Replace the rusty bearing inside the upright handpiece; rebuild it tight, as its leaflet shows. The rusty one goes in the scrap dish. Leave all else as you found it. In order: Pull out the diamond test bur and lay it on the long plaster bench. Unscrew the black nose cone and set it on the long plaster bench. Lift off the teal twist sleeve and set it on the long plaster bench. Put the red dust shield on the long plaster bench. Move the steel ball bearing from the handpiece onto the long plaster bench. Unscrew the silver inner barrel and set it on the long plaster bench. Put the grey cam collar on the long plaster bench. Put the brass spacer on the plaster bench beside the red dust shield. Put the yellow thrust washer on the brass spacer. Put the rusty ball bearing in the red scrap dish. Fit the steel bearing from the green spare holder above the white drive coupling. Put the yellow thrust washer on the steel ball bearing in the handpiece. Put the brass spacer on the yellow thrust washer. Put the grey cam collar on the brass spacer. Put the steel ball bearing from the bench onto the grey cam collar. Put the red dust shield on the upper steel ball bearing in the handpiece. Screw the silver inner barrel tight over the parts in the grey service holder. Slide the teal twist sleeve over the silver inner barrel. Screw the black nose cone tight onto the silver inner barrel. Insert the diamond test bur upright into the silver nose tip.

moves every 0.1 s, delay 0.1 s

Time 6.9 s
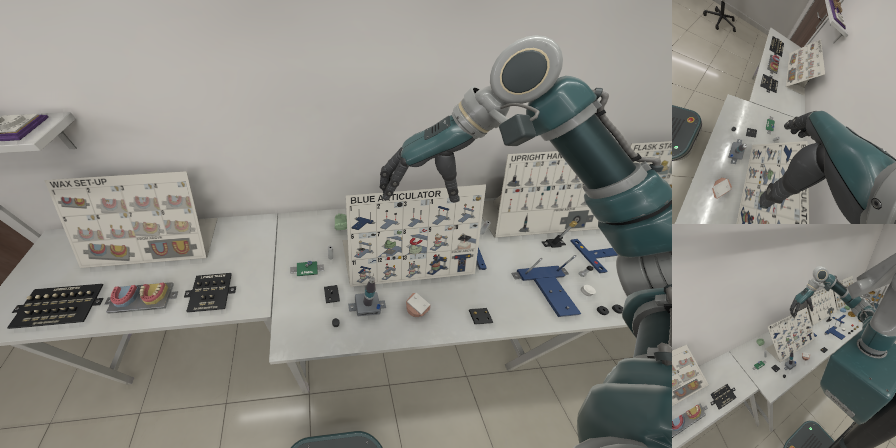C549 R537581337510599496403511521096t515488623i521606624m504606625r487607622l472604602e604572286 E494549

R509472490502496506500e509487491
R506479492502497504500e507492492
R503486494501498503500e504495495
R501493496
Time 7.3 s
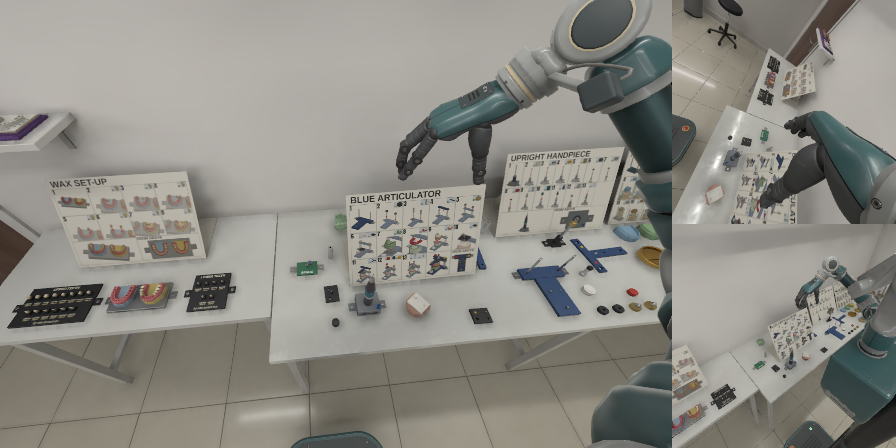C549 R541569333501600500401501516096t515488623i521606624m504606625r487607622l472604602e608566283 E494549

hold
R499499498
hold
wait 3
R498499498
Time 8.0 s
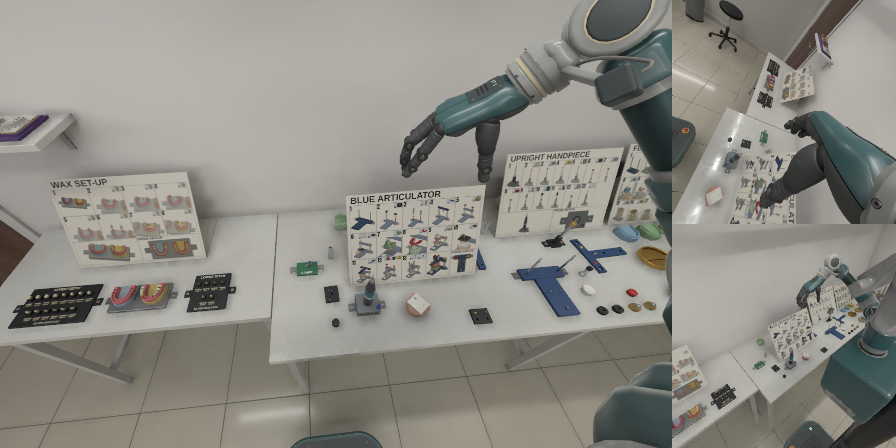C549 R542567332500600500401500515096t515488623i521606624m504606625r487607622l472604602e609566282 E494549

R498499497
hold
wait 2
R499501499
R499503499e501503499
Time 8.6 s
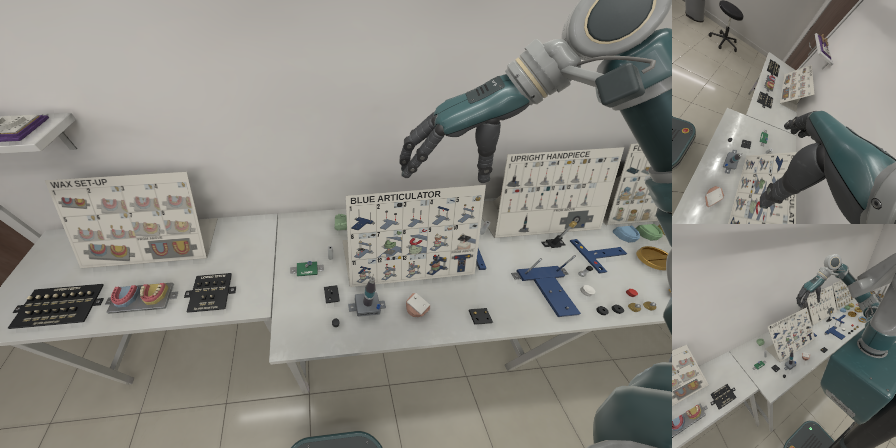C549 R542567332500600500401500515096t515488623i521606624m504606625r487607622l472604602e609566282 E494549

R498507499e501508499
R498511498e501513499
R499515498e501518498
R499520499e501520498
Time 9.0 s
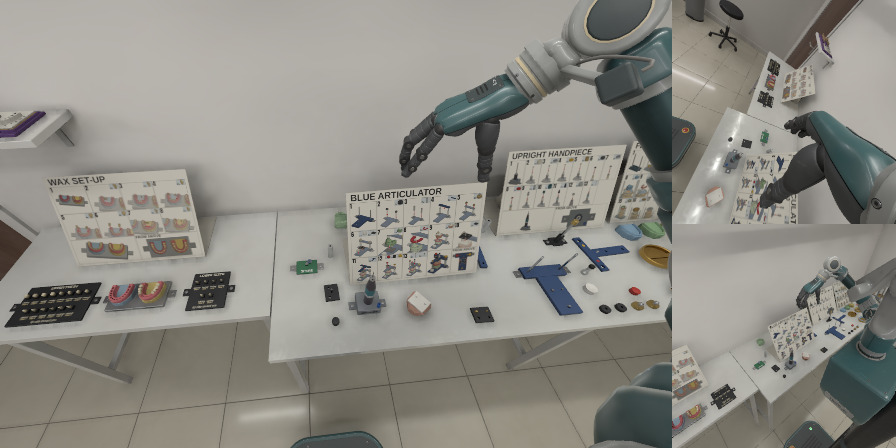C549 R542567332500600500401500515096t515488623i521606624m504606625r487607622l472604602e609565282 E494549

R499524499e502522497
R499526498e502524497
R499524498e501524498
R498521499e501522499
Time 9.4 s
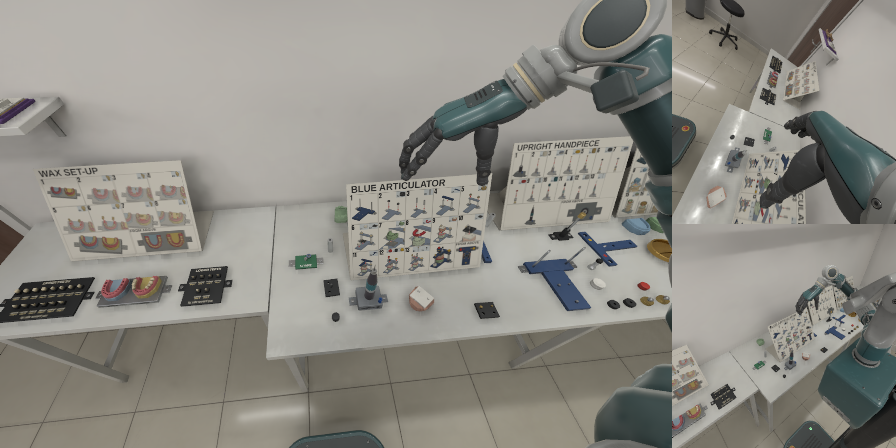C549 R542569332500600500401500515096t515488623i521606624m504606625r487607622l472604602e609567281 E494549

R498519499e500522500
R499520499e501522499
R499521499e501522498
R499518498e501519498
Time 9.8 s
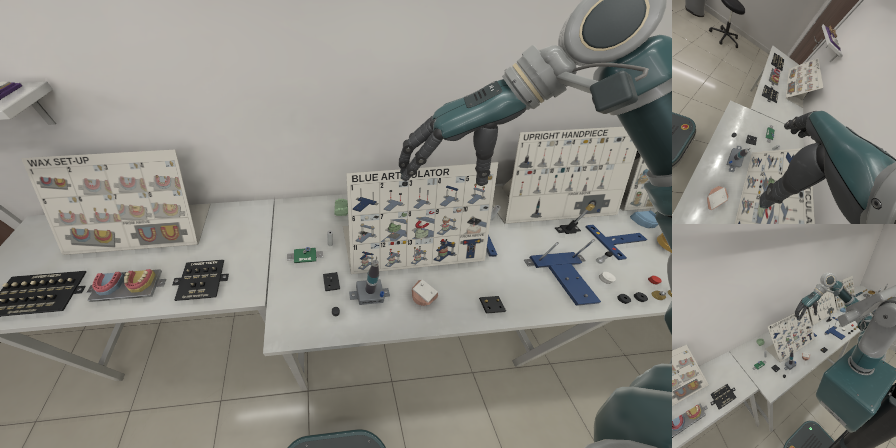C549 R542569332500600500401500515096t515488623i521606624m504606625r487607622l472604602e609566281 E494549

R499515498e501517499
R499518499e501519499
R499521499e501522498
R499517499e501519499
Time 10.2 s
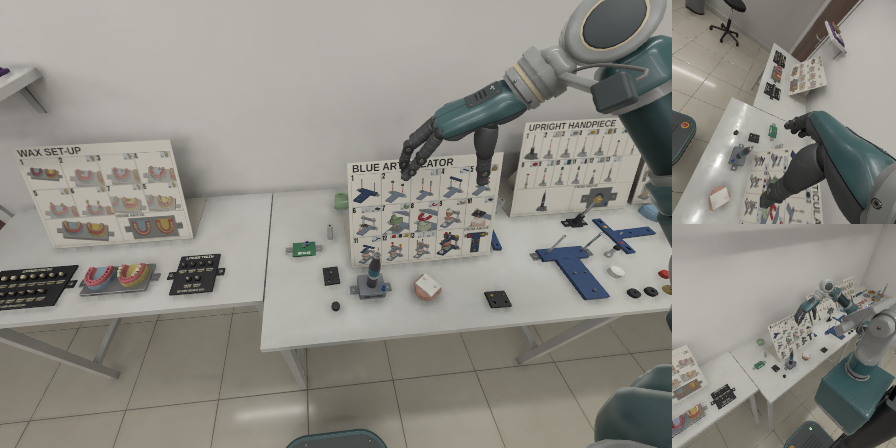C549 R542569332500600500401500515096t515488623i521606624m504606625r487607622l472604602e609566281 E494549

R498517499e501519499
R498519498e501520499
R499521498e501522499
R499522499e501524498
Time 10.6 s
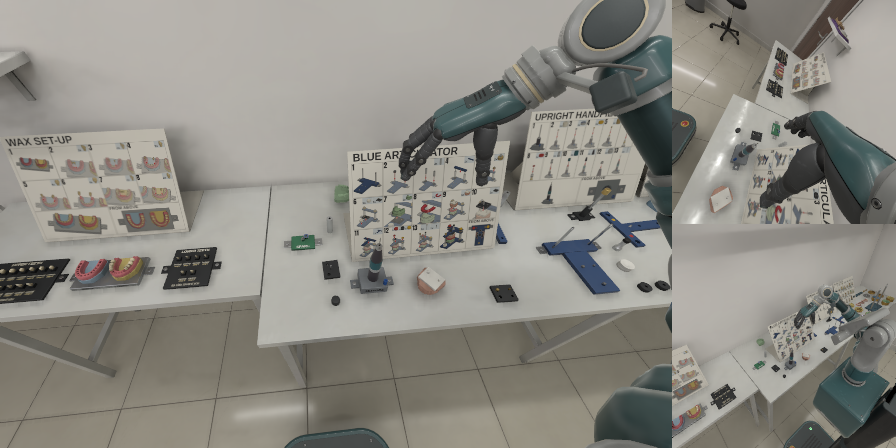C549 R542569332500600500401500515096t515488623i521606624m504606625r487607622l472604602e609566281 E494549

R499519499e501521499
R499520499e501521499
R499521499e501523499
R499522499e501523499
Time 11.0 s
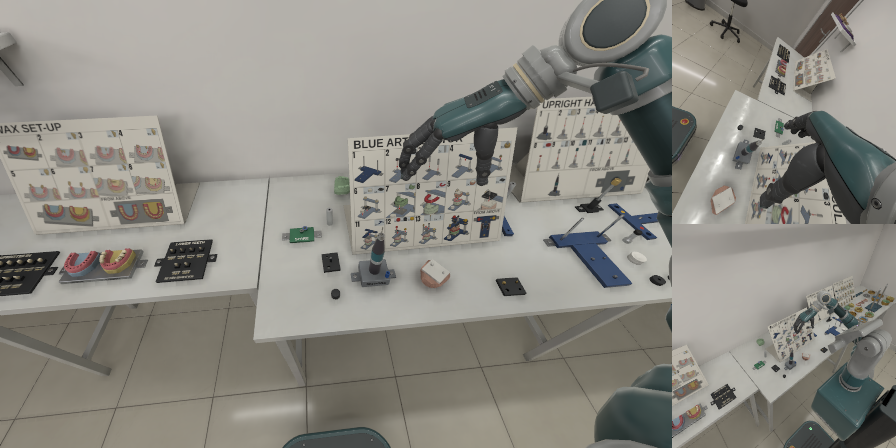C549 R542569332500600500401500515096t515488623i521606624m504606625r487607622l472604602e609566281 E494549

R499522499e501523499
R499522499e501524498
R499520499e501521499
R499518498e501520499
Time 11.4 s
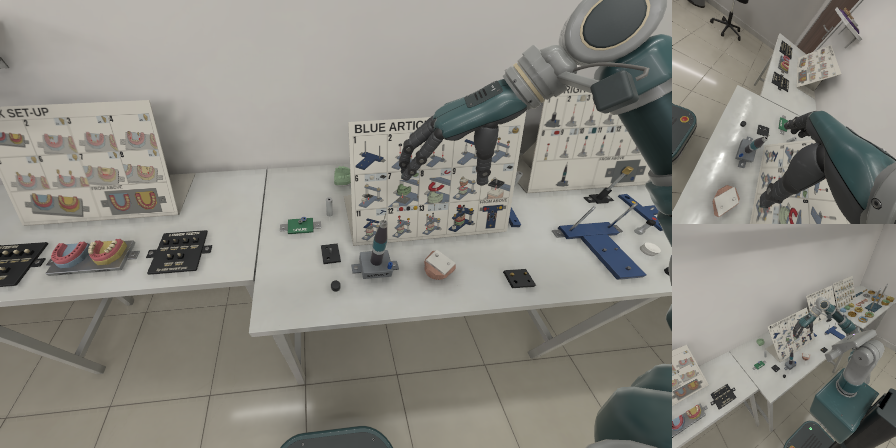C549 R542569332500600500401500515096t515488623i521606624m504606625r487607622l472604602e609567281 E494549

R499517498e500521501
R499514499e499519502
R499509499e499513501
R499504499
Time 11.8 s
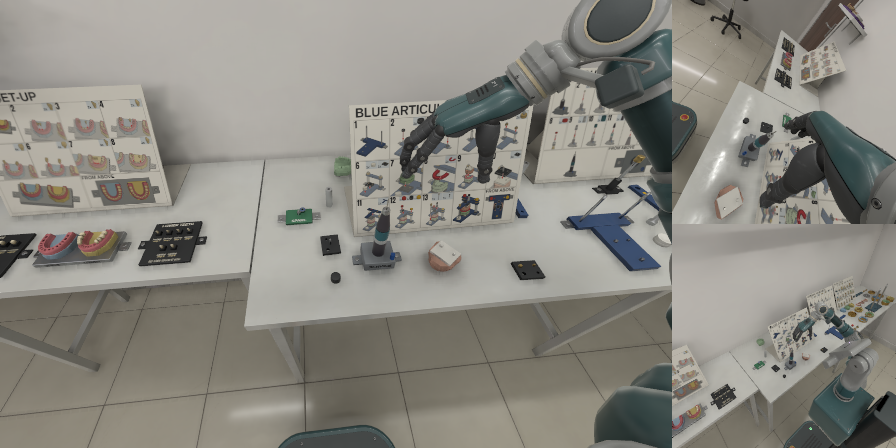C549 R542567332500600500401500515096t515488623i521606624m504606625r487607622l472604602e609566282 E494549

hold
hold
hold
hold
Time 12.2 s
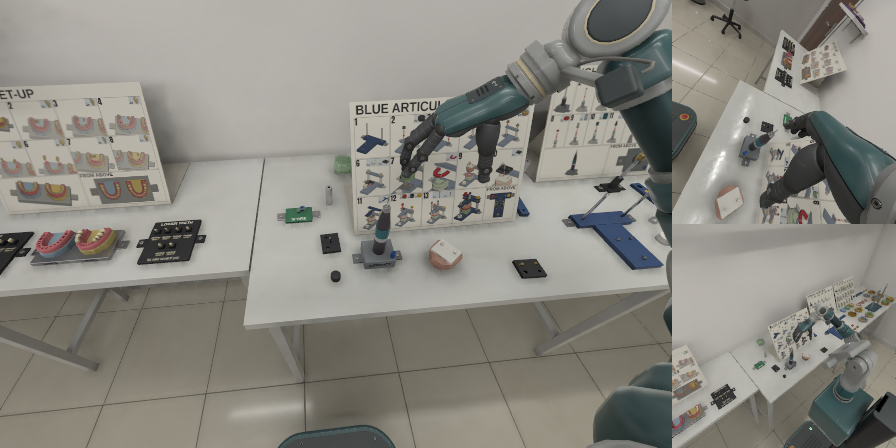C549 R542567332500600500401500515096t515488623i521606624m504606625r487607622l472604602e609566282 E494549

Ri499500500m500491500r500498500
Ri497500500m500470494r500475500l501490505
Ri495500500m501447474r501445484l504460505
Ri495500500m502448453r502440459l507438484
Rm502468456r502460446l506447458
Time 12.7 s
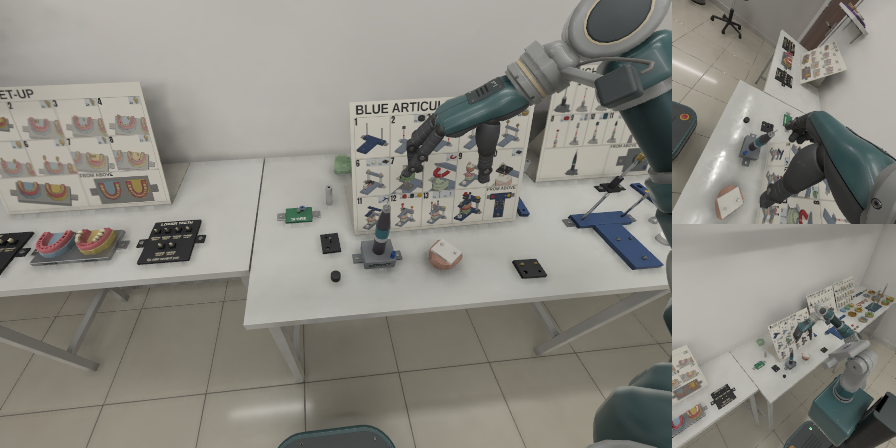C549 R542567332500600500401500515087t515488623i518606624m504575618r488580621l473591608e609566282 E494549

Rl504473455
Rm501499492l500495472
Rm500500498r501500495l500500492
Ri500498501l500501496
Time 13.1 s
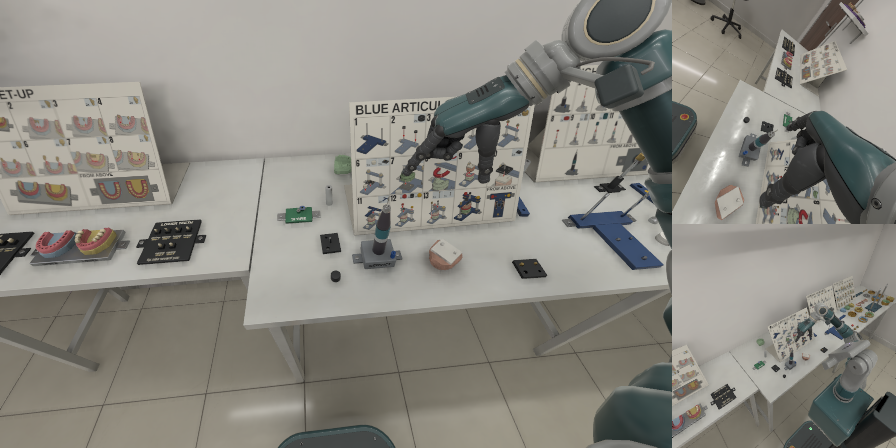C549 R542567332500600500401500515071t515488623i515605624m506543575r490540568l479538564e609566282 E494549

R498500499499501500500t500506502i500488502r500500499
R498500500496503501500t500511502i500483499
R497502501490507502500t500511501i500486497
R495504503484512504500t500511500i500490491
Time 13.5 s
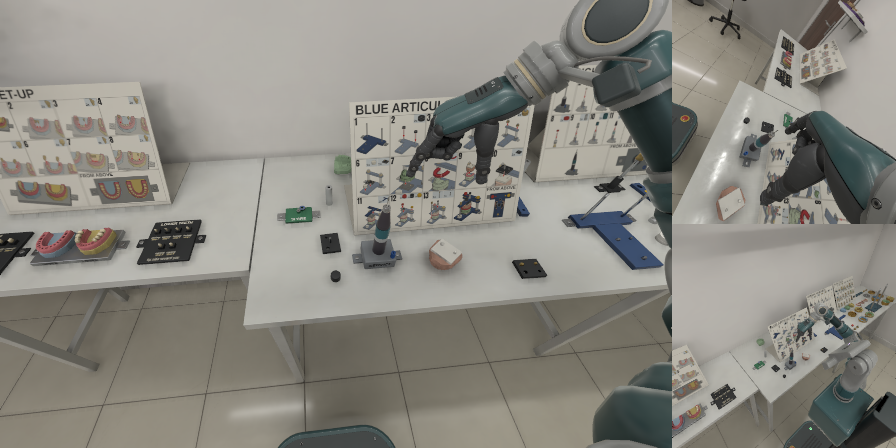C549 R542568332499600497401500517061t515493624i515594626m506544575r490540566l479539560e609566283 E494549

R494505504481514506500t500508496i501490484
R495505504480515507500t500509491i501489486
R495506503479515508500t500512483i501490491
R495507503480515509500t500510485i501490498
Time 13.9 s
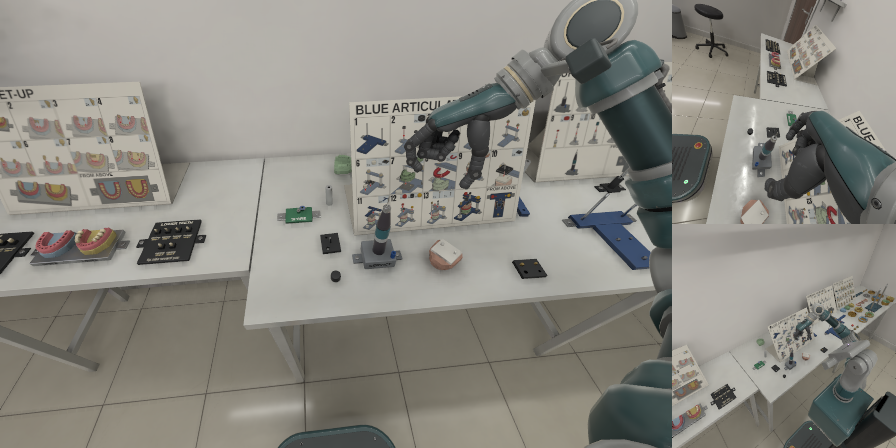C549 R539570333489595472407499536039t516506622i516578610m506544575r490540566l479539560e607568284 E494549

R495508503481516510500t501511490i501489500
R495508503482516511500t501511496i501488500
R495509503482515513500t501511499i500495500
R495510502483515514500t501510500i501495500
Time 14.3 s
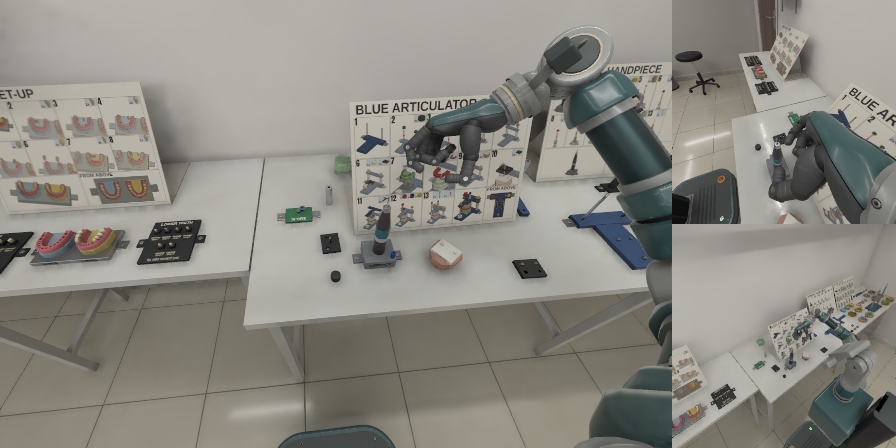C549 R537572334466580451418500557019t516520607i517566608m506544574r490540566l479539560e608571282 E494549

R495512502484516515500
R494512501485516515500t501507500
R494513501486515516500t500499499i501496498l500500499e511505477
R495514502486515517500t501508495i502487493m500500497r500501498l501500498
